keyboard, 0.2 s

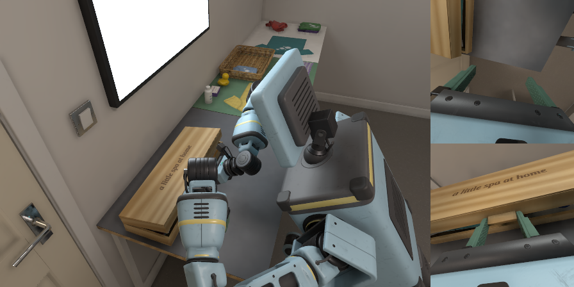R -60 800 772, -79 54 29, 35 1 94, 60. L -40 708 490, 0 100 0, 94 0 -34, 109. Base. Camera 899, -1 64 77, 100 2 0

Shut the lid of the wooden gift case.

R> d3 f12 x5
